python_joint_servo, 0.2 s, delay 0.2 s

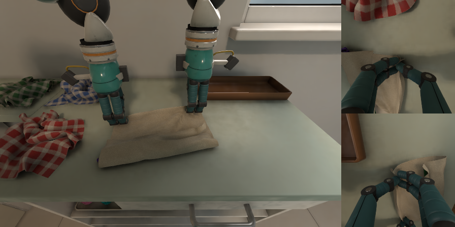R joints 81 34 -81 85 84 -79 -116, 460 -58 833, -4 0 -100, -100 -6 4, 0, tips 0 -4 141, 12 6 144, -12 6 144. L joints 97 43 -111 93 -78 55 71, 436 131 814, -9 -1 -100, 99 14 -9, 0, tips 0 4 141, 12 -7 144, -12 -7 144. Torso joints 486. Base. Head 0 42. Camera 192 0 1049, 74 0 -67, 0 -100 0
right.servo_j([1.422, 0.598, -1.407, 1.481, 1.460, -1.372, -2.028])
right.gripper.move(0.000)
right.move_thumb(0.000, -0.004, 0.141)
right.move_index(0.012, 0.006, 0.144)
right.move_middle(-0.012, 0.006, 0.144)
left.servo_j([1.690, 0.758, -1.931, 1.628, -1.361, 0.966, 1.234])
left.gripper.move(0.000)
left.move_thumb(0.000, 0.004, 0.141)
left.move_index(0.012, -0.007, 0.144)
left.move_middle(-0.012, -0.007, 0.144)
torso.move(0.486)
base.move(0.000, 0.000, 0.000)
head.move(-0.002, 0.733)

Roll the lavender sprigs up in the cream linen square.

right.move_thumb(0.000, 0.012, 0.132)
right.move_index(0.012, -0.008, 0.137)
right.move_middle(-0.012, -0.009, 0.137)
left.servo_j([1.683, 0.752, -1.924, 1.604, -1.346, 0.977, 1.212])
left.move_thumb(0.000, -0.009, 0.134)
left.move_index(0.012, 0.007, 0.138)
left.move_middle(-0.012, 0.007, 0.138)
